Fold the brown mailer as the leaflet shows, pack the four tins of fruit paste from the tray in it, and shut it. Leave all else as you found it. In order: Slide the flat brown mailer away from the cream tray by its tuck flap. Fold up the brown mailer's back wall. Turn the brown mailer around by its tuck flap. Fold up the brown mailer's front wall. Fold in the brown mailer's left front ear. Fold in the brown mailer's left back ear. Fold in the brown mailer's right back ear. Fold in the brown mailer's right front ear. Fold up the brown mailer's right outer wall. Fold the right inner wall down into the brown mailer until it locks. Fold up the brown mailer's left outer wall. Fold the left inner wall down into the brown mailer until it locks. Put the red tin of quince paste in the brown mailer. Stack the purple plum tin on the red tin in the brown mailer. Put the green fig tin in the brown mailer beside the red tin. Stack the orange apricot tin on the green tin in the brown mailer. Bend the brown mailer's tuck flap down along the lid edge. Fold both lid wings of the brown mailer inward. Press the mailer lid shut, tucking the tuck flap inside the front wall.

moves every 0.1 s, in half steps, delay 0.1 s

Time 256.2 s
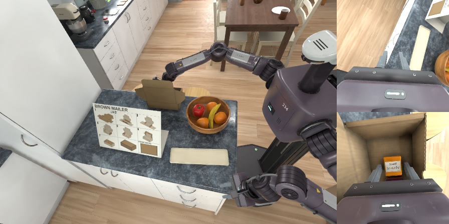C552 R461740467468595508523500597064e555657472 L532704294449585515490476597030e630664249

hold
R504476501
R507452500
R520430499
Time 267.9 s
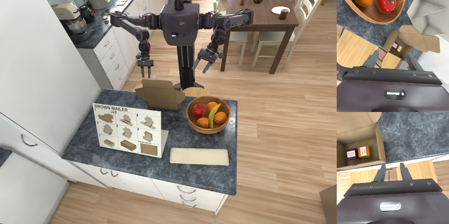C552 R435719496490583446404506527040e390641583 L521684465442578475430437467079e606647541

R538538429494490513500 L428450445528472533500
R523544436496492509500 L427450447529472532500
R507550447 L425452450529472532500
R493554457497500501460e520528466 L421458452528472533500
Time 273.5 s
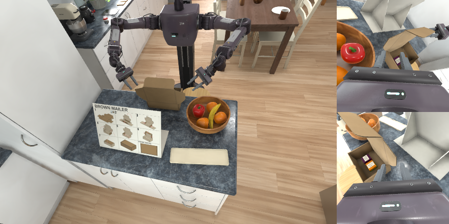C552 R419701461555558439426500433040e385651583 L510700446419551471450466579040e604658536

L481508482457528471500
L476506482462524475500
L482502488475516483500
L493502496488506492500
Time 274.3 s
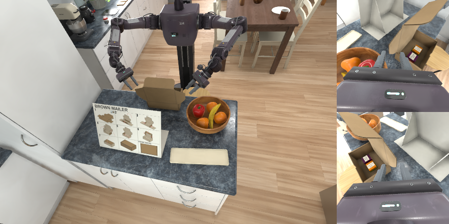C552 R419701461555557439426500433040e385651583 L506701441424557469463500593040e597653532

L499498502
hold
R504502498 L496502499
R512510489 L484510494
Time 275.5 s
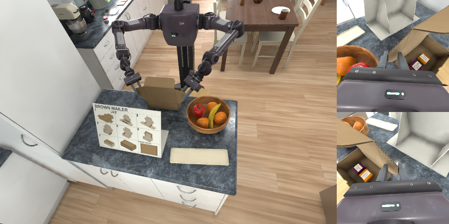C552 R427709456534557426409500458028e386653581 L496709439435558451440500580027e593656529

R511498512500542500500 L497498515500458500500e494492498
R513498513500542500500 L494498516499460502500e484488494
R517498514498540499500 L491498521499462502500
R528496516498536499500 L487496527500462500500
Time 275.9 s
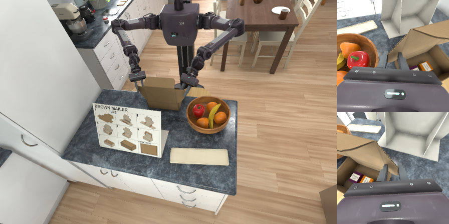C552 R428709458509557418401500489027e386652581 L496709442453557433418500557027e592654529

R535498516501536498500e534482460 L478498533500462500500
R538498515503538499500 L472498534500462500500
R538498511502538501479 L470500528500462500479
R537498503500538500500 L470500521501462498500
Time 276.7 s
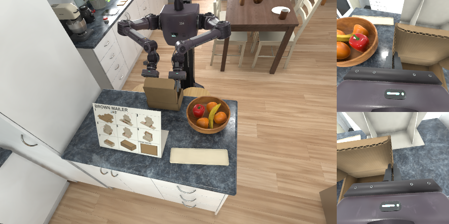C552 R439709461473557422405500532003e403648564 L488709449487557419401500515003e569652521

R510508514493500503500 L501506517494500501500
R511516524488498504500 L502514526489502502500
R511524531485498504500 L506524530483502503500
R512530529482498505500 L506530530481502504500e507514497
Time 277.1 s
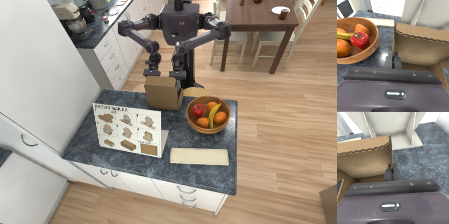C552 R440711465471549418406500533003e402650564 L489711454487549414401500515004e570654521

R511536527481498507500 L505536529482502502500e499512497
R511540524483496508500 L502538526482504502500
R510542521484496506527 L502542523482504502500
R508544517484498506500 L501542520482502502500
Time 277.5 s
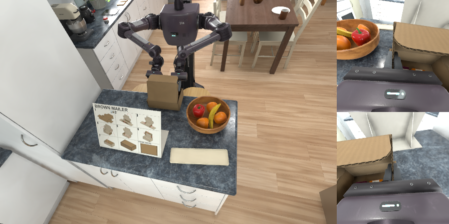C552 R442718471470534411405501532004e401653563 L490718459485534407401500516004e571656521

R507540512487498506500 L500538514484502502500
R504532508491498506500 L501530510489502502500
R501516506495498504500 L501518506493500500500
R500504507
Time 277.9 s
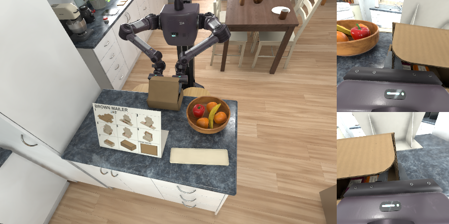C552 R443725472470525408405500531031e404654561 L490724461484524404401499516004e567657520

R503498517507498497500 L501506503502500497500
R507498533519494493500
R507496548527490489500e465488532
R507492558529490488500e465484539
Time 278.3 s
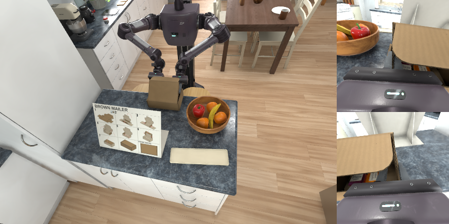C552 R444724479475537411404501527031e399653566 L490724461484524404401499517004e567657520

R505490558532488488500
R497488555532486488500
R477488549526484486500
R452488540518478483500
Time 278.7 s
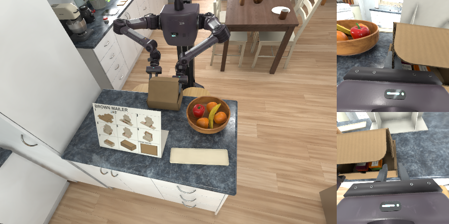C552 R442722490488558419402505517031e388649580 L490724461484525404401499517004e567657520

R452488526508480484500
R473492511
hold
hold
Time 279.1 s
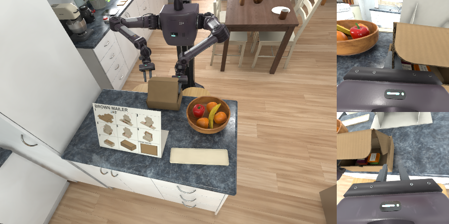C552 R435720494500561421401511509031e379653595 L489724461484525405401500517004e567657520

hold
R502498501500500500500
hold
R494494498504498498469
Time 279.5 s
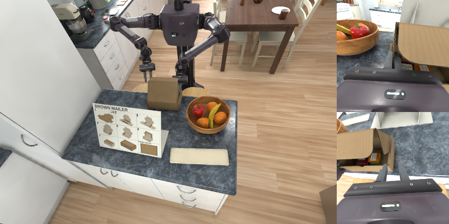C552 R436720493500562421401511509031e379653594 L490724461484525405401500517004e567657520

R472482488513496492500
R453466476524494485500
R452454456534498482500
R463450440543502483500e541450434
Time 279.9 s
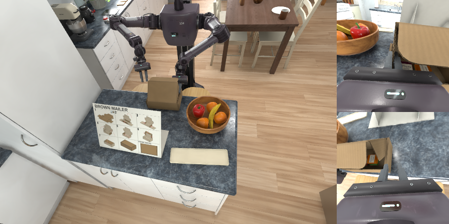C552 R427714488509574433402519509011e380650595 L490724461484525405401500517004e567657520

R487452426544504484500e565446402
R508458423542504484500e586452389
R518468433536504485500e597462394
R521472439530504487500
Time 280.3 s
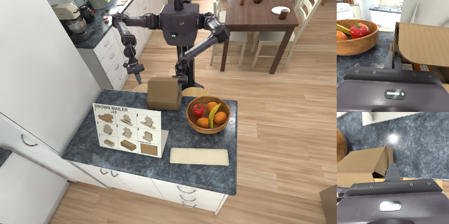C552 R427706471517589459405526518000e397639574 L490725461484525405401500517004e567657520

R535478447523502491500
R563488455512502496500
R585496463504502498500 L502500501500500500527
R595504469
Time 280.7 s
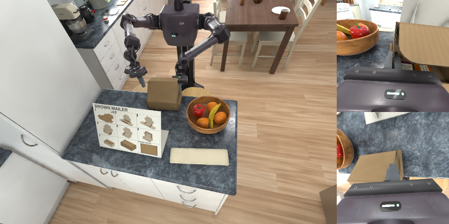C552 R439703461521593469407528523000e417639559 L490725461484525405401500517003e567657520

R589514475500500500500
R572534483
R549544492500500500500
R527542503503500499500 L499496504
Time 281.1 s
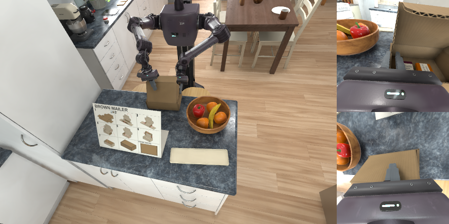C552 R456710456521593470407528523000e426643553 L490725461484525405401500517029e567657520

R511532512 L503496514506502499500
R504520512 L511496531517504497500
R502510508 L516494544527508496500
L518494553532510495500e549492513
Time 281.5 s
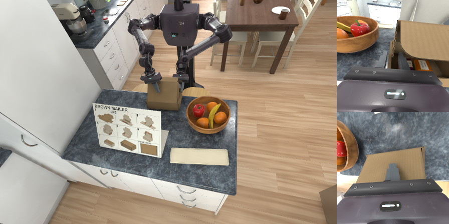C552 R457714457521593471407528523000e426644553 L492724466481537409402499520030e574657521

L522490553532512495500
L528488548532512495500
L542488535530516498500
L558486514524522507500
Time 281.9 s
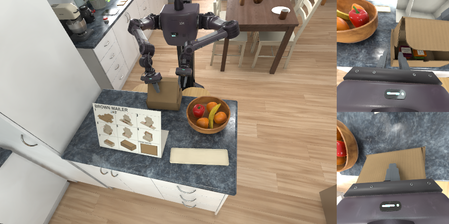C552 R457714457521593471407528523000e426644553 L498722476474558423405496530030e589654527

L563472499518524509470
L553452489510522507500
L532430485505518503500
L509414487501512498500
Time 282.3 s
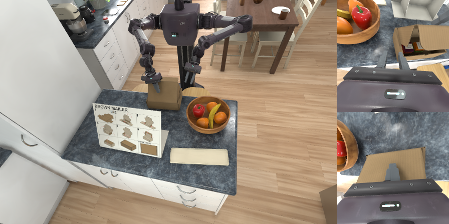C552 R458714457521593471407528523000e426645553 L510713474459562434411488544018e610655542

L485412490497508493500e482460498
R495502504 L454428493498506492500
L428450503498506492500
L411472515497506493500
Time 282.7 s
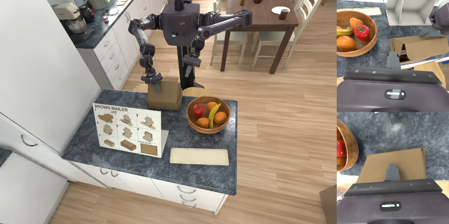C552 R458714457521593471407528523000e426645553 L502697473458564435413493549000e602646538

L404490525497506493500
L404506537497508493500e409470464
L411516540496508495500e412476470
L426522532496506495500
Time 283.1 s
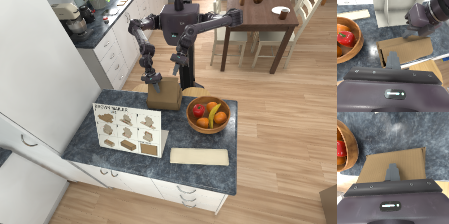C552 R457714457521593471407528523000e426645553 L481698479458564436416498554000e583639530

L449524519498504496500
L474524507
L491520499
hold
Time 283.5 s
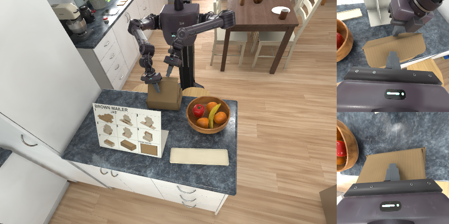C552 R457714457521593471407528523000e425645553 L474703481458565437417500555000e575640527

L502500501
hold
hold
hold
R498500503500498500500 L499502502500498500500
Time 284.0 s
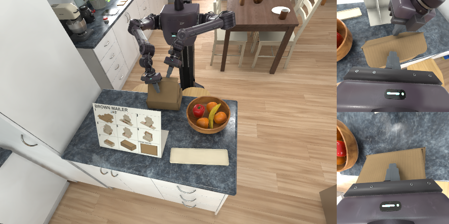C552 R457714457521593471407528523000e425645553 L474703480458565437417500556000e576640527

R497500501500496500500 L498508499500496500500
R497502501500494500500 L498514496500496500500
R500500500500494500500 L498520496500496500500
R502502504 L498524496500496500500
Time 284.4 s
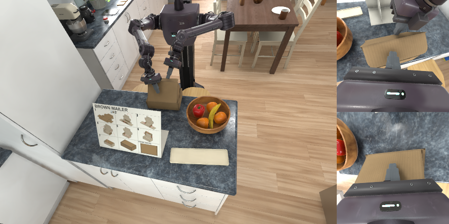C552 R457715457522593472406528520000e427645552 L473706479459565435415500553000e574641526

R502502508503498499500 L498524499
R499504512 L498524499
R502506511503500499500 L499522497
R501508513503500499500 L499522497
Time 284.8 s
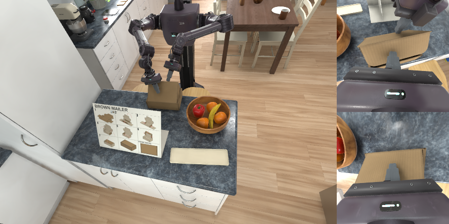C552 R457716458523594474406528519000e427645552 L473712478460565435415500552000e573644525

R501508513506498499500 L498520499
R501510513 L499520497
R502510511 L498518496
R502510511504500501500 L499518494
